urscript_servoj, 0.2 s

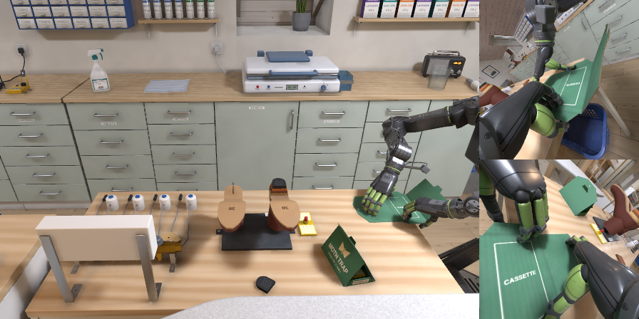R joints 57 33 -74 112 44 -64 32, 443 -13 -4, 2 1 -100, 71 71 2, 96, tips 15 -36 106, 21 130 107, 4 131 108, -13 130 105, -31 125 83. L joints 32 57 -59 135 35 -45 25, 362 85 10, 18 -21 -96, -61 74 -28, 34, tips 14 -22 125, 21 -71 125, 4 -71 125, -13 -71 122, -27 -73 109. Torso joints 349. Base. Camera 1009 1003 789, -2 -87 -49, -100 2 0
servoj([1.0027, 0.5743, -1.2952, 1.9543, 0.7743, -1.1137, 0.5568]) # right
rq_move(0) # right
set_thumb([0.015, -0.036, 0.106]) # right
set_index([0.021, 0.130, 0.107]) # right
set_middle([0.004, 0.131, 0.108]) # right
set_ring([-0.013, 0.130, 0.105]) # right
set_little([-0.031, 0.125, 0.083]) # right
servoj([0.5610, 1.0030, -1.0304, 2.3567, 0.6157, -0.7800, 0.4414]) # left
rq_move(164) # left
set_thumb([0.014, -0.022, 0.125]) # left
set_index([0.021, -0.071, 0.125]) # left
set_middle([0.004, -0.071, 0.125]) # left
set_ring([-0.013, -0.071, 0.122]) # left
set_little([-0.027, -0.073, 0.109]) # left
set_torso([0.349])
set_base([0.000, 0.000, 0.0000])

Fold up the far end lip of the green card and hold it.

servoj([0.9948, 0.5758, -1.2990, 1.9530, 0.7678, -1.1094, 0.5598]) # right
set_thumb([0.017, -0.036, 0.107]) # right
set_middle([0.005, 0.129, 0.110]) # right
set_ring([-0.013, 0.131, 0.105]) # right
set_little([-0.031, 0.125, 0.084]) # right
servoj([0.7279, 0.9093, -1.0746, 2.3263, 0.7955, -1.0215, 0.3941]) # left
rq_move(169) # left
set_thumb([0.015, -0.023, 0.124]) # left
set_ring([-0.013, -0.071, 0.121]) # left
set_little([-0.028, -0.073, 0.109]) # left
set_base([0.000, 0.000, -0.0001])
